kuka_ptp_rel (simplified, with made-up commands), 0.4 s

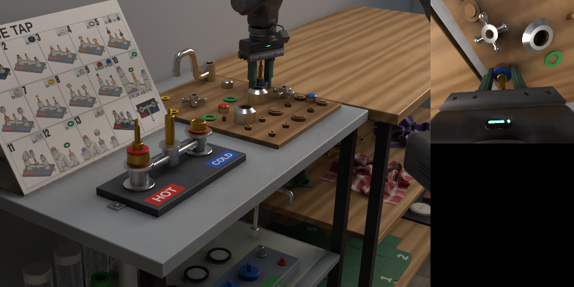R joints -37 59 67 0 54 -166, 584 313 26, 0 0 -100, -40 92 0, 38. Torso joints 476. Base. Camera -925 768 546, 89 -20 -40, -21 -98 1

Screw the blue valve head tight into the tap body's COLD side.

PTP_REL {A1 -0.81, A2 -2.95, A3 0.64, A4 -0.01, A5 2.38, A6 -1.18}
GRIP(27.7)
